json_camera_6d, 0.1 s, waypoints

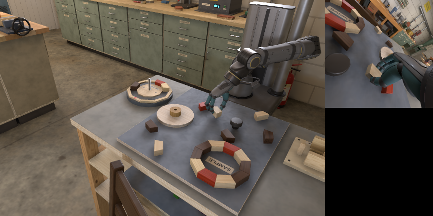R 206 6 886, -2 84 54, -95 15 -26, 23, tips 12 21 104, 17 56 106, 3 57 105. Base. Camera 535, 1 -84 -55
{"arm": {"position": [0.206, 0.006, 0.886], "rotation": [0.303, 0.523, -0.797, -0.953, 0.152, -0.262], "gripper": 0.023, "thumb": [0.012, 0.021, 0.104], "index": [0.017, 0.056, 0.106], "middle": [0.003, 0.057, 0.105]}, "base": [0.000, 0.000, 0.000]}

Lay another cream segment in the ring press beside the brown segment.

{"arm": {"position": [0.113, -0.044, 0.908], "rotation": [0.294, 0.524, -0.799, -0.956, 0.148, -0.254], "gripper": 0.008, "thumb": [0.014, 0.039, 0.099], "index": [0.017, 0.044, 0.102], "middle": [0.004, 0.051, 0.103]}, "base": [0.001, 0.000, 0.000]}
